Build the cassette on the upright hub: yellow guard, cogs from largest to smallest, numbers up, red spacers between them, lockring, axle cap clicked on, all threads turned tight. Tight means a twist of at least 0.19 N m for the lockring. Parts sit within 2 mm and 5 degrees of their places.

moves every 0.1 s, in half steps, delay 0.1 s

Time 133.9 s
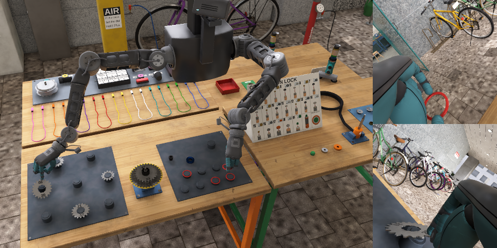C541 R339810513469588465441453434000t521544581i517548624m506543574r490540566e384728620 L544782504492598482513518597023t516480607i517428608m506455562r490457556e604720607

R504504475
R507510479
R503510486
R502508492
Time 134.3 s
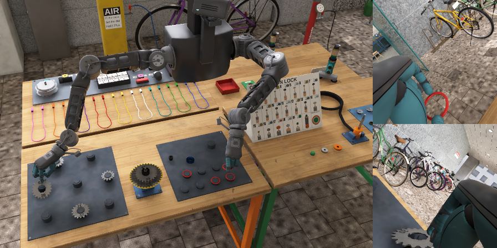C541 R340811508469588465441453434000t521544581i517548624m506543574r490540566e385733617 L544782504492598482513518597023t516480607i517428608m506455562r490457556e604720607

hold
hold
hold
R497506496
R497512494
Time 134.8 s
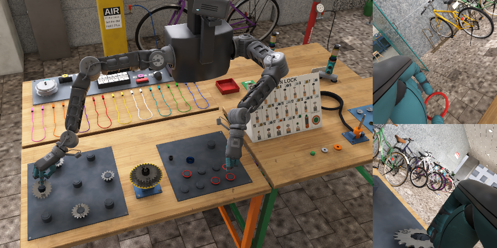C541 R340812508469588465441453434000t521544581i517548624m506543574r490540566e385734617 L544782504492598482513518597023t516480607i517428608m506455562r490457556e604720607

R498514495
R499512497
R499510502
R500506504
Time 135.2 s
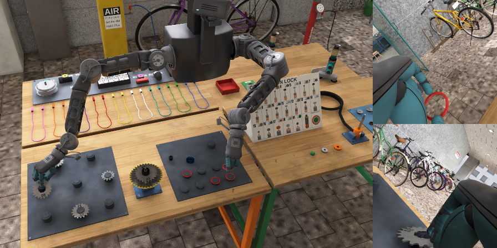C541 R340814507469588465441453434000t521544581i517548624m506543574r490540566e385736616 L544782504492598482513518597023t516480607i517428608m506455562r490457556e604720607

R498502508
R497500510
R499500511
R499500511
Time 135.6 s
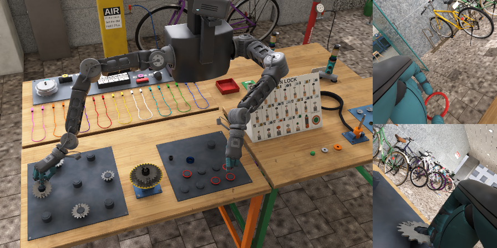C541 R340815509469588465441453434000t521544581i517548625m506543574r490540566e385735617 L544782503492598482513518597023t516480607i517428608m506455562r490457556e604720607

R498502512
R497502514
R498502512
R499502511
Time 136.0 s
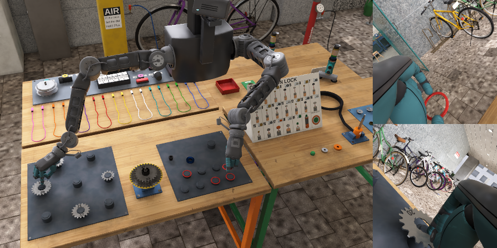C541 R339815511469588465441453434000t521544581i517548625m506543574r490540566e384733618 L544782504492598482513518597023t516480607i517428608m506455562r490457556e604720607

R500502509
R501502507i499499500
R500502504
hold
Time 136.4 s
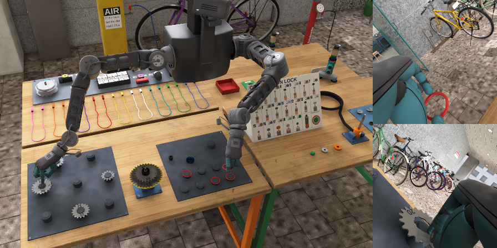C541 R339815513469588465441453434000t521544581i517548624m506543574r490540566e384732618 L544782504492598482513518597023t516480607i517428608m506455562r490457556e604720607

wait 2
R500498500
R499494497
R500496491
R503500486i499501500
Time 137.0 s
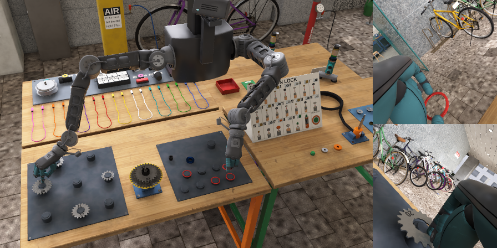C541 R339814512469588465441453434000t521544581i517547624m506543574r490540566e384732618 L544782504492598482513518597023t516480607i517428608m506455562r490457556e604720607

R504504488i500501500
R502506496
R498506504
R497504510
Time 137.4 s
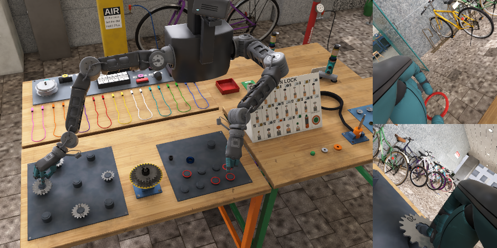C541 R339815511469588465441453434000t521544581i518546624m506543574r490540566e385733617 L544782504492598482513518597023t516480607i517428608m506455562r490457556e604720607

R496502512
R496502512
R498500508
R500496504
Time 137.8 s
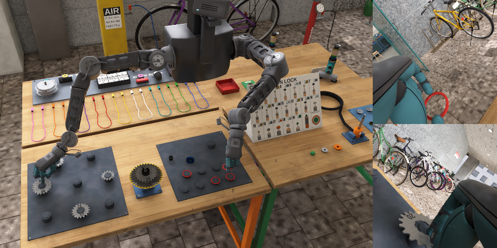C541 R339815512469588465441453434000t521544581i518546624m506543574r490540566e384732618 L544782503492598482513518597023t516480607i517428608m506455562r490457556e604720607

R501486503
R499470502i500501500
R503460506e496472516
R510454512e496464525
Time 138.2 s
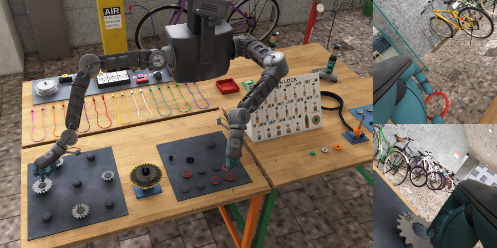C541 R339811513469588465441453434000t521544581i518545624m506543574r490540566e384728620 L544782504492598482513518597023t516480607i517428608m506455562r490457556e604720607

R517450520i500501500
R519450524
R517458520
R513470514
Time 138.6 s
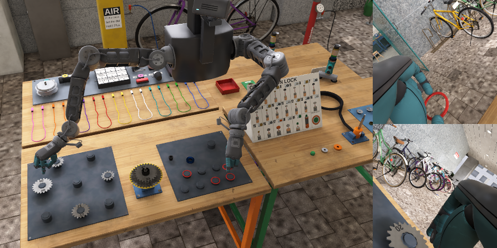C541 R342801517469588465441453434000t521544581i518545624m506543574r490540566e384719625 L544782504492598482513518597023t516480607i517428608m506455562r490457556e604720607

R508484506i500501500
hold
R500500500
Ri499503501
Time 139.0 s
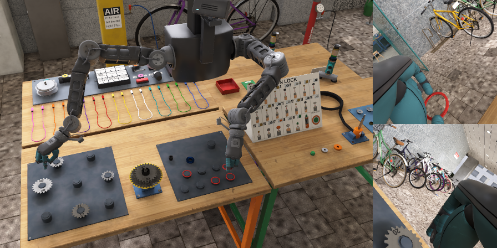C541 R343798518469588465441453434000t521544581i518545623m506543574r490540566e384717627 L544782504492598482513518597023t516480607i517428608m506455562r490457556e604720607

hold
Ri499502501
R500496500 L500496500
R500484500i500501500e500484500 L500484500e502484501
R500466500e500466500 L500466500e500466500
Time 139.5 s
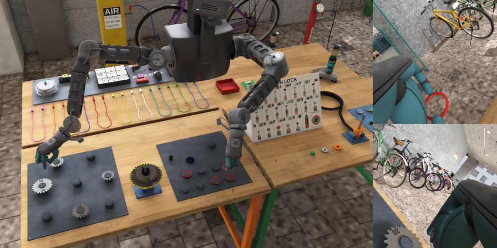C541 R343797518469588465441453434000t521544581i517547624m506543574r490540566e384716627 L544782504492598482513518597023t516480607i517428608m506455562r490457556e604719607

R500450500e500452500 L500450500e500454500
R500446500i500499500e501450503 L500446500e502452501
R500448500e501450503 L500446500e502452501
R500454500i500501500e500454500 L500454500e500454500
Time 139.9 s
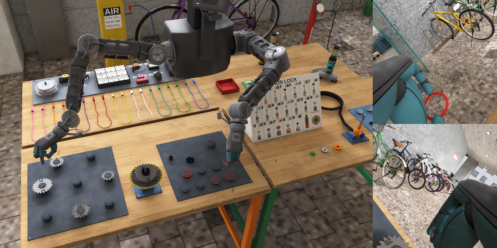C541 R343787519469588465441453434000t521544581i517547624m506543574r490540566e384706627 L544771504492598482513518597023t516480607i517428608m506455562r490457556e604709608

R500464500i500501500e499460497 L500464500e498458499
R500480500e499474497 L500482500e498472499
hold
hold
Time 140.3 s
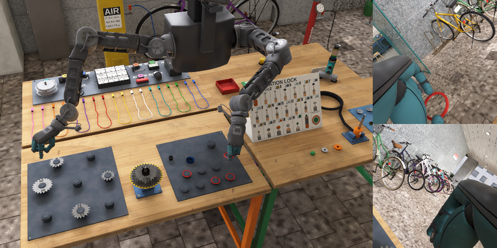C541 R343781518469588465441453434000t521544581i518546624m506543574r490540566e384700627 L544765504492598482513518597023t516480607i517428608m506455562r490457556e604703607

L500498500
Ri500502501
hold
hold
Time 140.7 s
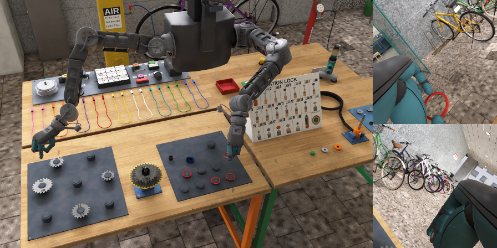C541 R343781518469588465441453434000t521544581i518546624m506543574r490540566e384700627 L544765504492598482513518597023t516480607i517428608m506455562r490457556e604703607

R500500500502500501500
R497500501504498502500
R496502503506498505500
R495502504507498508500
